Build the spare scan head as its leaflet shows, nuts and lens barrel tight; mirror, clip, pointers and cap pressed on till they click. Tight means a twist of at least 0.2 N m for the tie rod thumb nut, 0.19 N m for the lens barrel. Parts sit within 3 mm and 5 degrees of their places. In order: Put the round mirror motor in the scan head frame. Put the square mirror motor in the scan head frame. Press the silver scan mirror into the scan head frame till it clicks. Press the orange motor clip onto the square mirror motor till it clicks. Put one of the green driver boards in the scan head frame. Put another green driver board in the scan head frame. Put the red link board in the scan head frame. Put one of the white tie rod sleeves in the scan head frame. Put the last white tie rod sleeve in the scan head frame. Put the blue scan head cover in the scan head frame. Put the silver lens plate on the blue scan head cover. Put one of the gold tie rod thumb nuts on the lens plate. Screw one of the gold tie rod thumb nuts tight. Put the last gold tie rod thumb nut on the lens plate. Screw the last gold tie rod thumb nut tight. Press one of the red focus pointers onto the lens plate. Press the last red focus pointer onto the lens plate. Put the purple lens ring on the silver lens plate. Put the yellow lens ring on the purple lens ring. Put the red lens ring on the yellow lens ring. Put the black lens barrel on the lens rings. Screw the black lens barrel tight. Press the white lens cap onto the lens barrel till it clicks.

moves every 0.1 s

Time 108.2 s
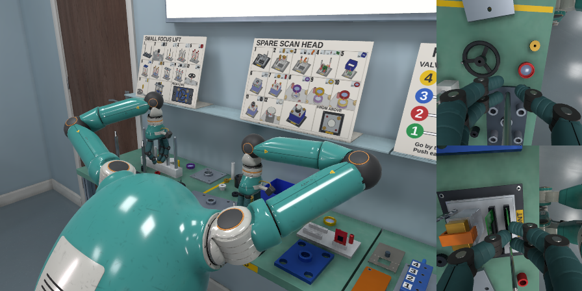C520 R523640469498600494432494427000t500494645i512507647m488508646e582579424 L438624552500600500435500424014t500516646i512485647m488485647e369589539

R500505500501500501500
R500503500
hold
hold
R500500500
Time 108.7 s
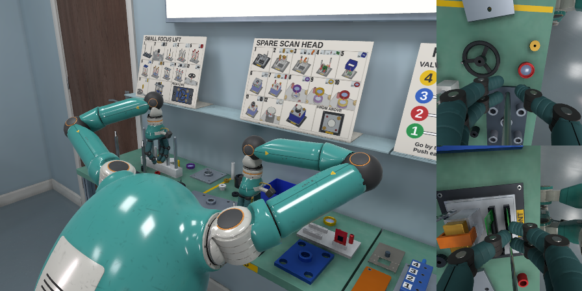C520 R523641469497600495432494427000t500494645i512507647m488508646e582580424 L438624552500600500435500424014t500516646i512485647m488485647e369589539

hold
hold
hold
R500500500
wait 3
Rt500510495i500491496m500491496
Rt500505498i500496498m500496498
Rt500499500i500501500m500501500
Rt500498500i500502500m500502500
Rt500497500i500503500m500503500
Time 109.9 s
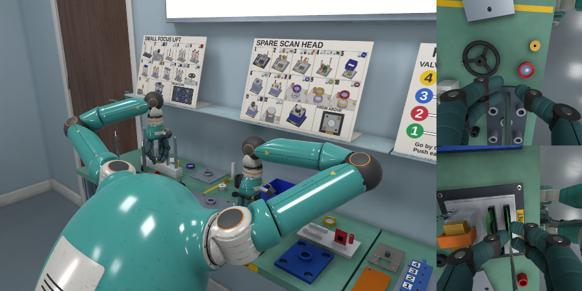C520 R523641469497600494432494427000t500492646i512508647m488509646e582580424 L438624552500600500435500424014t500516646i512485647m488485647e369589539

Rt500497500i500503500m500503500
hold
Rt500498500m500499500
Rt500498500m500499500
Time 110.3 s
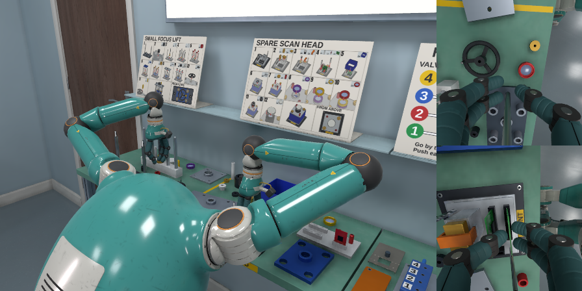C520 R523641469497600494432494427005t500489646i512511647m488512646e582580424 L438624552500600500435500424014t500516646i512485647m488485647e369589539

R500494500
R500486500
R500486500
hold
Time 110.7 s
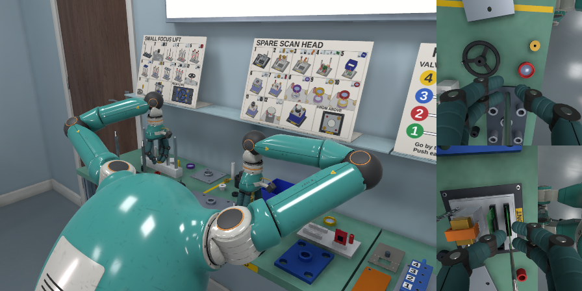C520 R523637469497600495432494427006t500488646i512511647m488511646e582578423 L438624552500600500435500424014t500516646i512485647m488485647e369589539

hold
hold
R508490499t500497500i500504500m500504500
R519479497
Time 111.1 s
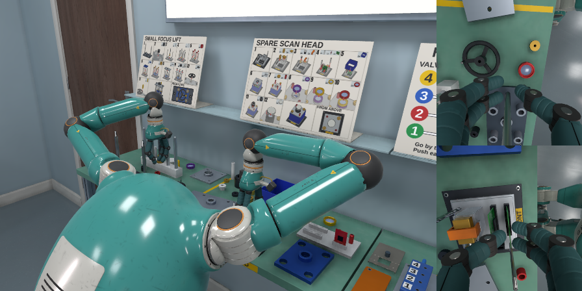C520 R524635468497600494432494427007t500487646i512512647m488511646e582578422 L438624552500600500435500424014t500516646i512485647m488485647e369589539

R533474496501499499500t500497500
R545475495i500501500
R554484494501499499500
R559494494501499499500
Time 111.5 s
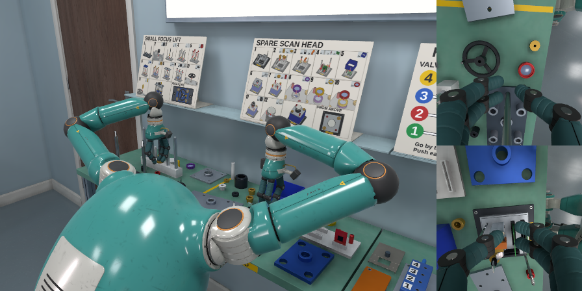C520 R542625466497600496433495426013t500484646i512515647m488515646e584580407 L438624552500600500435500424014t500516646i512485647m488485647e369589539

R561499493502499499500e503512464
R562500493e501510468
R561501493501499498500e500509474
R561505494501499498500e500509480
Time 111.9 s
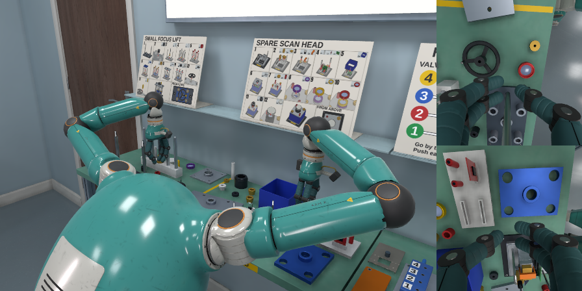C520 R568625463498600498434497425014t500484646i512515647m488515646e585585393 L438624552500600500435500424014t500516646i512485647m488485647e369589539

R557514495502499498500e500509483
R550523495
R537526496
R525525498500499499500
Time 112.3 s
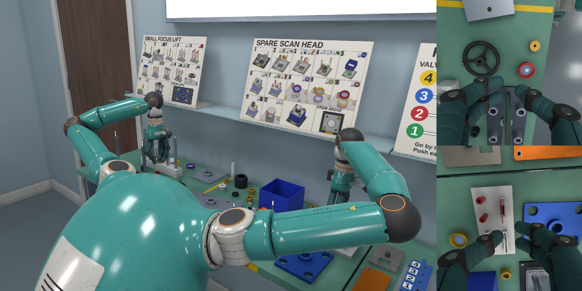C520 R589633461498600500435499424014t500484646i512515647m488515646e585589388 L438624552500600500435500424014t500516646i512485647m488485647e369589539

R512516500
R504505500
R500500500
hold
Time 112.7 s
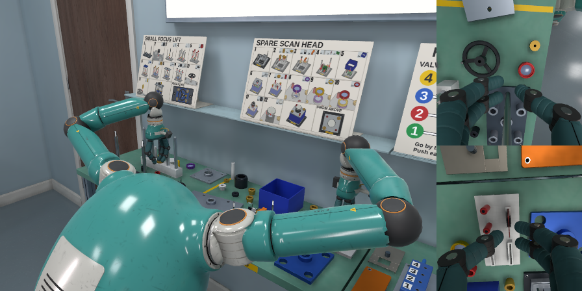C520 R592637461499600500435499424014t500484646i512515647m488515646e585590387 L438624552500600500435500424014t500516646i512485647m488485647e369589539

hold
hold
R499509501500500499500
R499518501
R500519501
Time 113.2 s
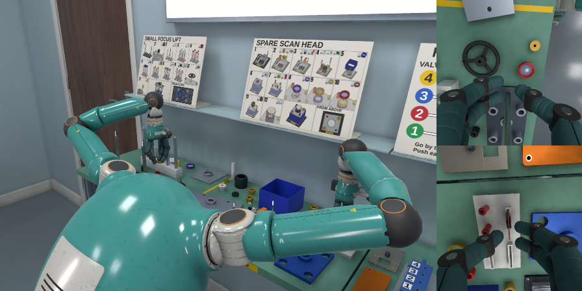C520 R592640461500600500435500424014t500484646i512515647m488515646e585591387 L438624552500600500435500424014t500516646i512485647m488485647e369589539

R500514501
R499508500
hold
hold
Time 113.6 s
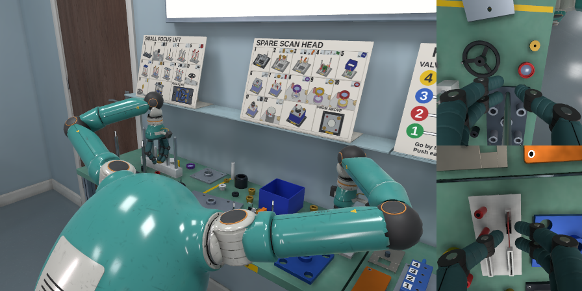C520 R592645461500600500435500424014t500484646i512515647m488515646e586591387 L438624552500600500435500424014t500516646i512485647m488485647e369589539

hold
Rt500506500i500494500m500496500
hold
Rt500506500i500494500m500495500
Rt500506499i500494499m500495500
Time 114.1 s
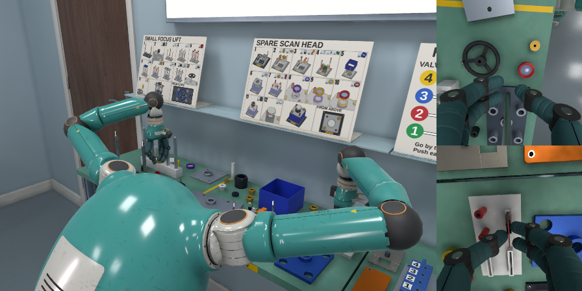C520 R592645461500600500435500424002t500490646i512509647m488511646e585591387 L438624552500600500435500424014t500516646i512485647m488485647e369589539

Rt500505500i500494500m500495500
Rt500502500m500495500
Rt500502499i500498499m500499500
Rt500507496i500494497m500496498
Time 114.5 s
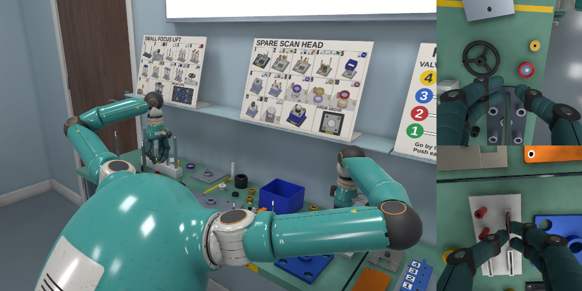C520 R592645461500600500435500424000t500491646i512507648m488508647e585591387 L438624552500600500435500424014t500516646i512485647m488485647e369589539

Rt500512493i500491495m500493496
Rt500513493i500490495m500491496
Rt500513494i500489495
hold
hold
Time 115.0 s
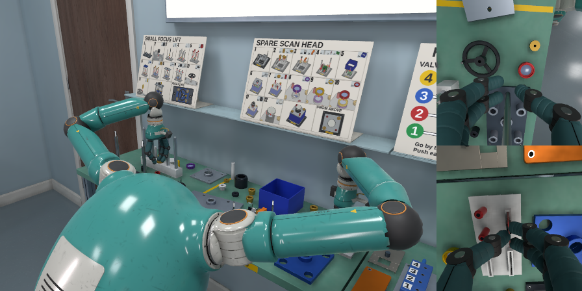C520 R592645461500600500435500424000t500493645i512506647m488507646e585591387 L438624552500600500435500424014t500516646i512485647m488485647e369589539

R500493500
R500485501
R496482501500498499500
R489484501500495499500
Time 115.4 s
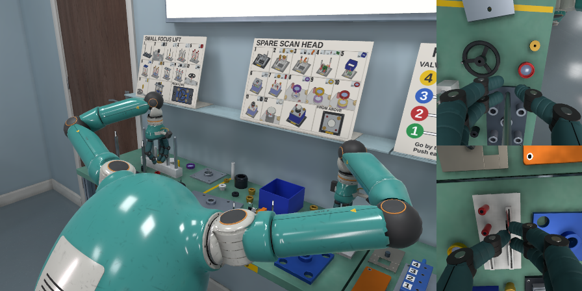C520 R591640461501600500436500423000t500493645i512506647m488507646e585590387 L438624552500600500435500424014t500516646i512485647m488485647e369589539

R476486503500488500500
R463486505500481500500
R451485506499475499500e500492511
R444483507499472499500e500489517
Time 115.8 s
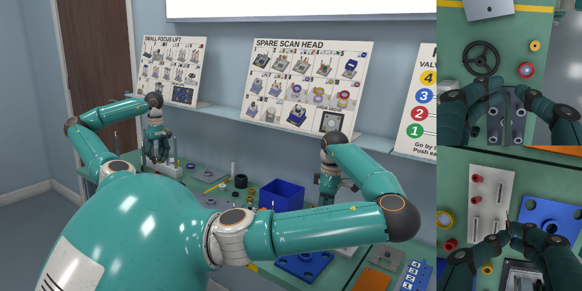C520 R580634463501600500453501412000t500493645i512506647m488507646e585588390 L438624552500600500435500424014t500516646i512485647m488485647e369589539

R441481508499471499500e500487523
R441478508499471499500e499485529
R443473508499473498500e496481535
R445469509500474498500
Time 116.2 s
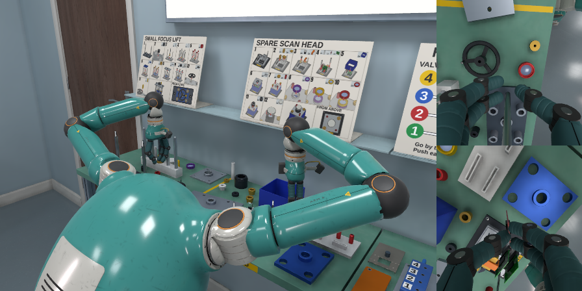C520 R555625466504600500494500400000t500493645i512506647m488507646e585581403 L438624552500600500435500424014t500516646i512485647m488485647e369589539

R448466511500475497500
R450469513501475496500
R453485515501474495500
R458506517502472495500e485489539
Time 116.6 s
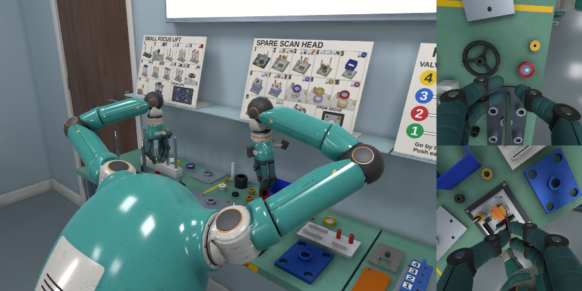C520 R531612472511599504537500407000t500493645i512506647m488507646e579572422 L438624552500600500435500424014t500516646i512485647m488485647e369589539

R465526519502471496500e489500536
R471538518502473497500e493510534
R477538515502478499500e496515529
R483533511502483500500e498514521
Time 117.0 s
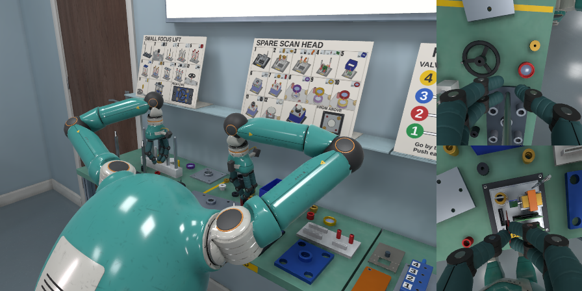C520 R518626480513599511569499428000t500493645i512506647m488507646e575574437 L438624552500600500435500424014t500516646i512485647m488485647e369589539

R491529507501490500500
R496525503500495500500
R499515501
hold
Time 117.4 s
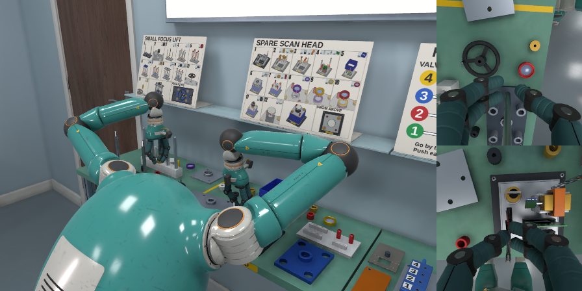C520 R515636482512598513576499436000t500493645i512506647m488507646e575579441 L438624552500600500435500424014t500516646i512485647m488485647e369589539

hold
hold
R500500501499502498500
R501500502497504496500
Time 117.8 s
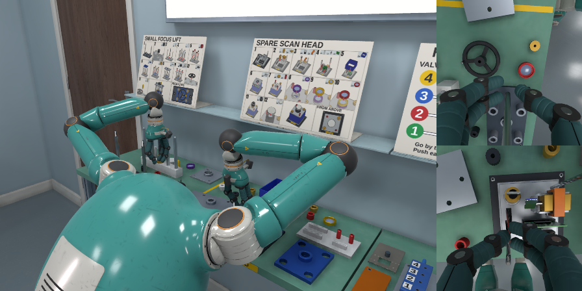C520 R515636482514598512575497434000t500493645i512506647m488507646e575579442 L438624552500600500435500424014t500516646i512485647m488485647e369589539

R501501502496505495500
R500503500
R499504499
R499503498
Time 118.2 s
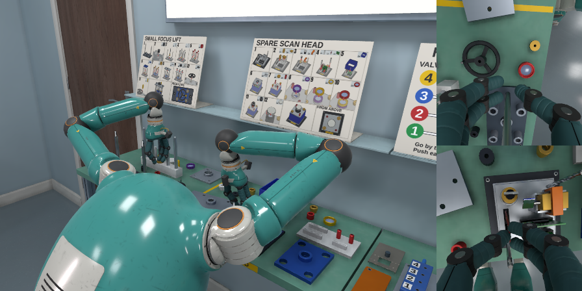C520 R515637482517598508573493432000t500493645i512506647m488507647e573578445 L438624552500600500435500424014t500516646i512485647m488485647e369589539

R499502499499500501500t500511495m500490496
R501501501497500503500
R502501503495500505500
R504501504493500506500
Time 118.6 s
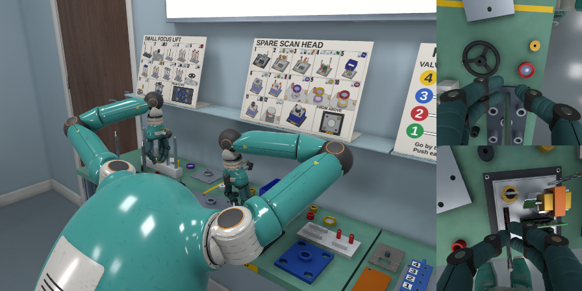C520 R516638482512599503573493432000t500493645i512506647m488507647e574580445 L438624552500600500435500424014t500516646i512485647m488485647e369589539

R504501505492500506500
R504502505492500507500
R503503504494500505500
R502504501
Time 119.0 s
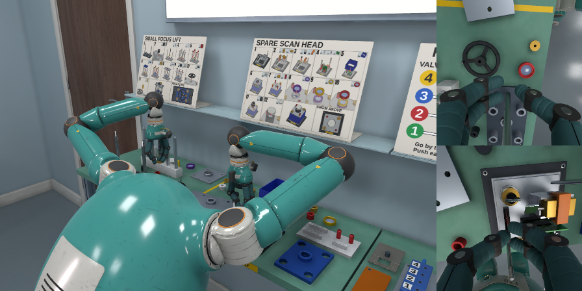C520 R517639484504600493573492433000t500493645i512506647m488507647e576584445 L438624552500600500435500424014t500516646i512485647m488485647e369589539

R501505500
R500505500
R500505500
R500506500
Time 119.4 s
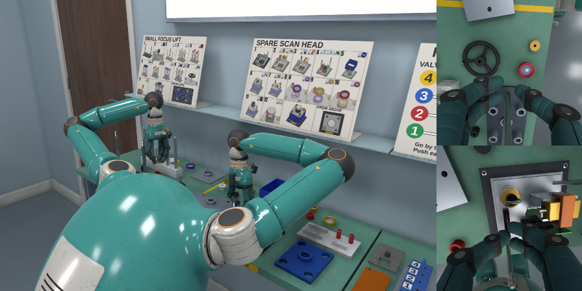C520 R517641484504600493573492433000t500493645i512506647m488507647e576585445 L438624552500600500435500424014t500516646i512485647m488485647e369589539

R500505500
hold
hold
R501500501
hold
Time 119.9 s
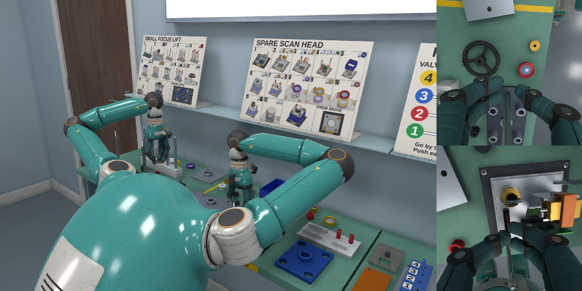C520 R517641484504600493573492433000t500493645i512506647m488507647e576586445 L438624552500600500435500424014t500516646i512485647m488485647e369589539

hold
R500501500
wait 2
Rt500507497i500494497m500494497
Rt500501500i500499500m500499500
Rt500499500i500501500m500501500
Rt500497500i500502500m500502500
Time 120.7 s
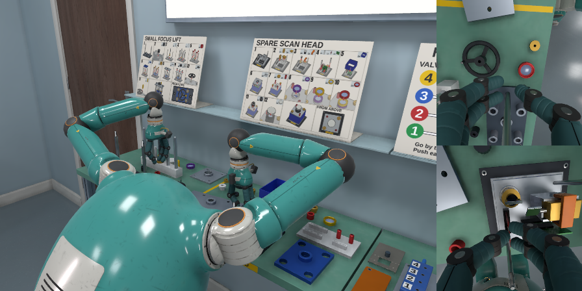C520 R517641484504600493573492433000t500492646i512507647m488508647e576586445 L438624552500600500435500424014t500516646i512485647m488485647e369589539

Rt500496500i500503500m500504500
Rm500503500
Ri500503500m500502500
hold
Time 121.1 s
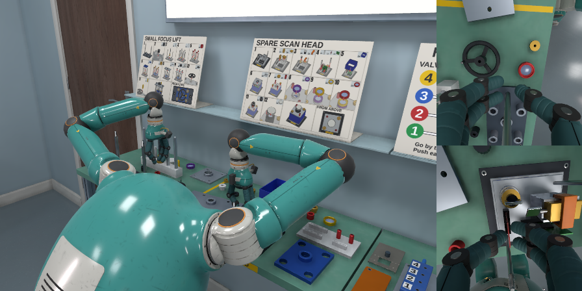C520 R517641484504600493573492433005t500488646i512510647m488512647e576586445 L438624552500600500435500424014t500516646i512485647m488485647e369589539

R500496500
R500486500
R500481500
R500488500
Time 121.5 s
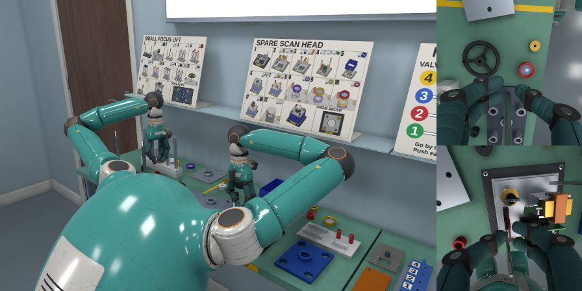C520 R517636484504600493574492433006t500488646i512512647m488512647e575584445 L438624552500600500435500424014t500516646i512485647m488485647e369589539

R500496500t500499500
hold
hold
R507490494 L503503499500493501500t500506500i500494500m500494500
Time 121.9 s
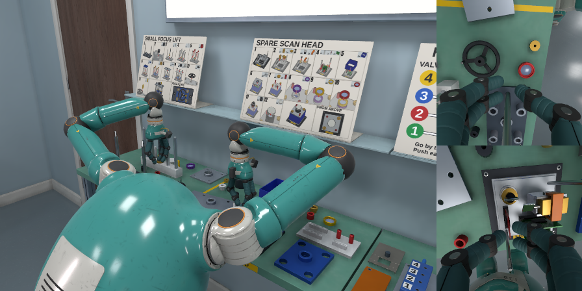C520 R517635484504600493573492433007t500487646i512512647m488512647e575583445 L438624552500600500435500424014t500516646i512485647m488485647e369589539

R515481487501499500500 L507506497501485501500t500508500i500492500m500492500
R526477477501499501500 L511509495501478502500
R534478469501499501500 L513512495501473503500
R541485464501499501500e520501440 L514513495501471503500
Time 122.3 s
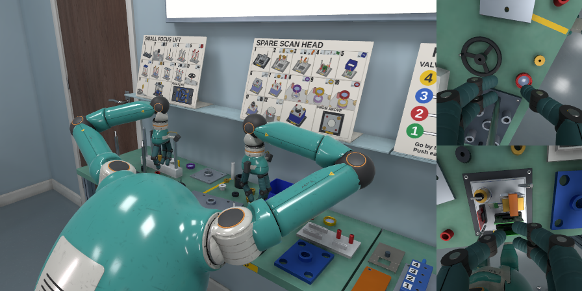C520 R527626475503600495574494433007t500487646i512512647m488512647e581581430 L442627550497600501460500408029t500523646i512478647m488478647e373590543

R544494461501499501500e517506433 L515513495501470503500
R545499460501499501500e512510429 L515512494501470503500
R546500460e505511429 L515512494500470503500
R546500460501499500500 L515511495500469503500
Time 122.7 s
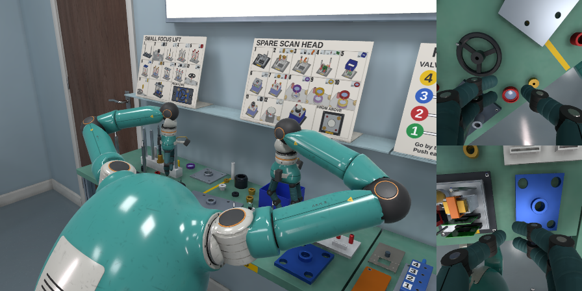C520 R549625456502600497575497434007t500487646i512512647m488512647e586585400 L449633547493600500509500400030t500524646i512477647m488477647e380592548

R545500460501499501500 L515511495499469504500
R544500461501499501500 L516509494499470504500
R542500463 L517507494499470504500
R535500469501500500500 L518504494498470504500e520500509
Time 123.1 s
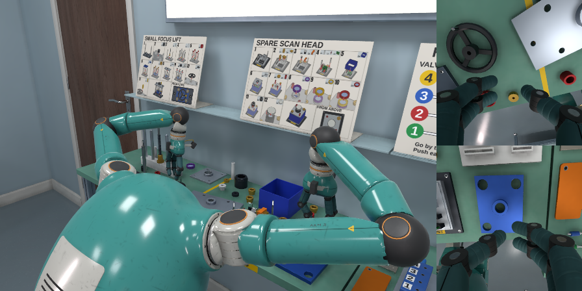C520 R567625439500600499576500435007t500487646i512512647m488512647e579589372 L456637545488599493552500414030t500524646i512477647m488477647e390594554

R526500477 L518503493497470504500
R515500487 L519501493497470503500
L519500493497470503500
L520497492496470503500
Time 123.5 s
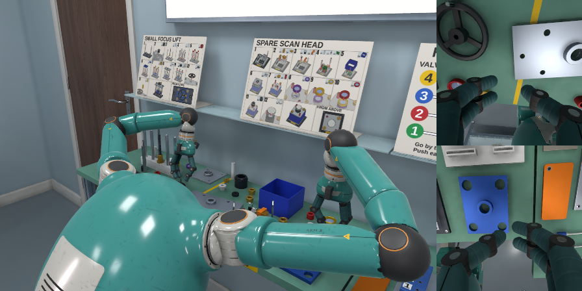C520 R572625435500600500576500435007t500487646i512512647m488512647e574589363 L463637542488598485581500441030t500524646i512477647m488477647e398594556

L521496491495470503500
L522494492495470502500
R500500500500499500500 L522493493494470502500
L521493494494470501500e506495500
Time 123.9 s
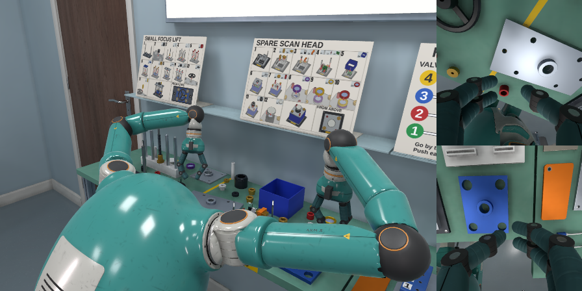C520 R572625435500600500577500436007t500487646i512512647m488512647e574589364 L474635538496596471599501487030t500524646i512477647m488477647e404594558

L521493496494470500500
L520493499494470499500
L520494503493470499500
L519496507493470498500
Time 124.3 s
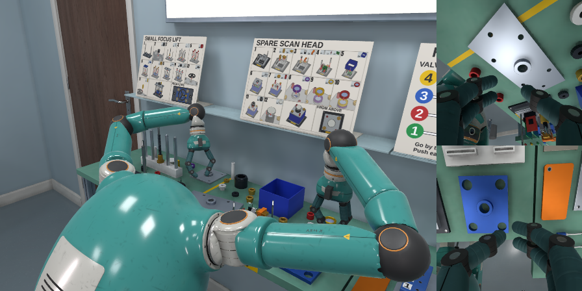C520 R572625435500600500577500436007t500487646i512512647m488512647e575589364 L482632537509593464597500526030t500524646i512477647m488477647e404593558

L519497510493470497500
L518498513494471496500
L517498517494471495500
L516499521495471495500
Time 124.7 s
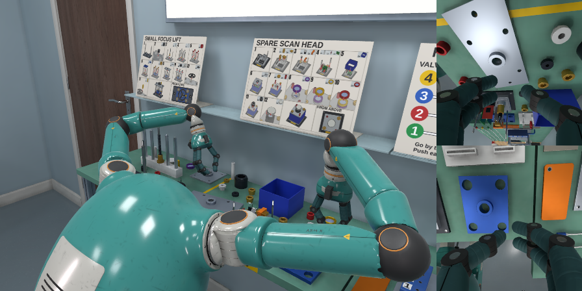C520 R572625435500600500577500436007t500487646i512512647m488512647e575589364 L492631544533588465573500569030t500524646i512477647m488477647e401594557

L516500523495470494500
L515502526496471493500e488499496
L515502529496471493500e489498496
L515502531497471493500
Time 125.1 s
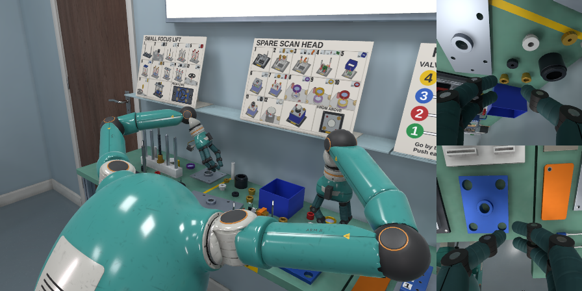C520 R572625435500600500577500436007t500487646i512512647m488512647e574589364 L498631554551582476542500591030t500524646i512477647m488477647e396594556

L515503532498470492500
L514503532499470492500
L514503532500471492500
L515503531501471492500
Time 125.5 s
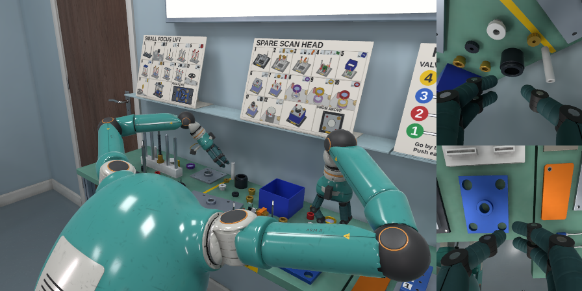C520 R572625435500600500577500436007t500487646i512512647m488512647e574589364 L506632570567574504494500600030t500524646i512477647m488477647e394595555

L516504531502471492500
L516503531502471492500
L516503529503472493500
L513503524503476494500
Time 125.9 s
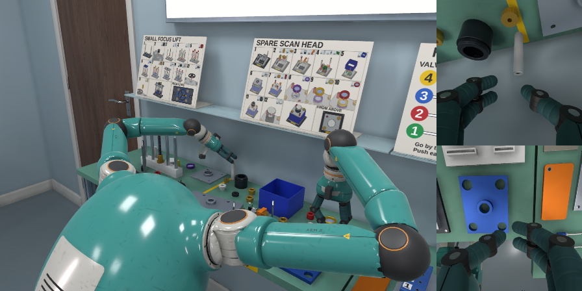C520 R572625435500600500577500436007t500487646i512512647m488512647e574589364 L513633584567566534455500589030t500524646i512477647m488477647e398596557

L510502519503481496500e517502505
L505501511502489498500e510498502
Le505500501
L500500500
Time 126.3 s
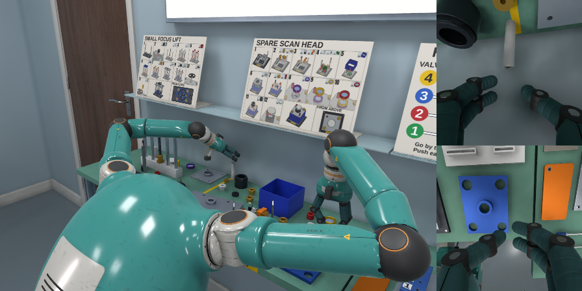C520 R572625435500600500577500436007t500487646i512512647m488512647e575590364 L514633588564563544443500582030t500524646i512477647m488477647e403596558

L500500500
L500501500
R500500500 L500507500497500504500
L500514500493500509500
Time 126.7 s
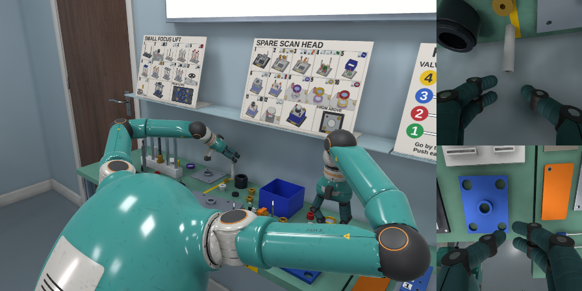C520 R572625435500600500577500436007t500487646i512512647m488512647e574589364 L514635588562565543443500582030t500524646i512477647m488477647e404596559

L500516500492500511500
L500515500493500511500
L500513500494500509500
L500511500495500507500
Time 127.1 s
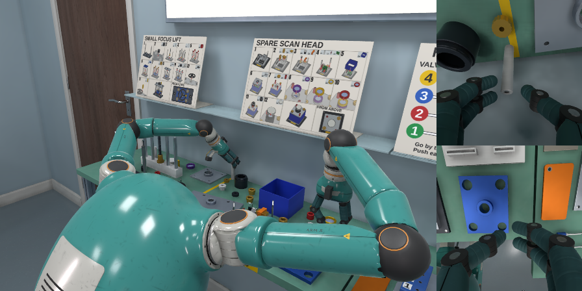C520 R572625435500600500577500436007t500487646i512512647m488512647e575589364 L514642588550579535443500582030t500524646i512477647m488477647e410597560

L500507500497500504500
hold
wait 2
Lt500494500i500506500m500506500
hold
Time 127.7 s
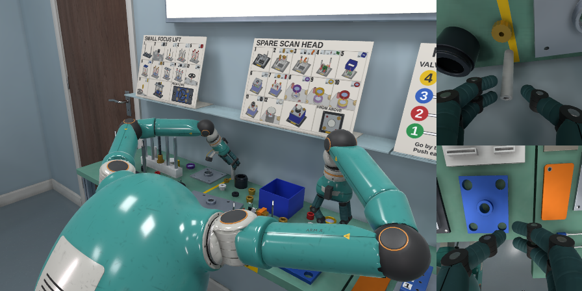C520 R572625435500600500577500436007t500487646i512512647m488512647e575589364 L514643588549581533443500582028t500523646i512478647m488478647e412597560

Lt500494500m500506500
Lt500494500i500506500m500506500
Lt500494500i500506500m500506500
Lt500494500i500506500m500506500
